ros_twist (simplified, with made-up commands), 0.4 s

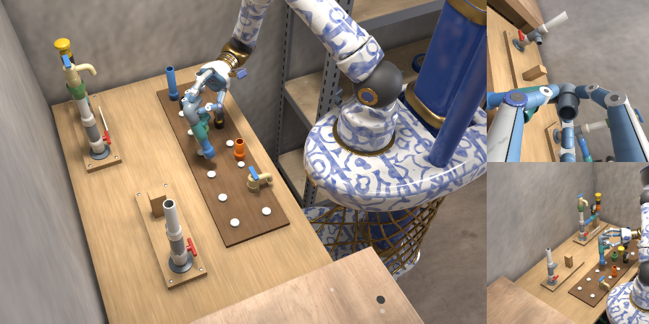R 439 -226 219, 80 59 -8, 54 -65 54, 28, tips 0 -23 146, 17 10 145, -20 11 146. Base. Camera 681 648 1091, -25 -58 -78, -91 40 0

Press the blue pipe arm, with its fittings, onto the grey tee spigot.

twist: {linear: {x: 0.061, y: 0.027, z: -0.002}, angular: {x: 0.59, y: 1.17, z: 0.56}}
gripper: {position: 0.013}
thumb: {thumb_x: 0.000, thumb_y: 0.003, thumb_z: -0.001}
index: {index_x: -0.003, index_y: -0.001, index_z: -0.002}
middle: {middle_x: 0.004, middle_y: -0.003, middle_z: -0.003}
cmd_vel: {linear: {x: 0.000, y: 0.000}, angular: {z: 0.000}}
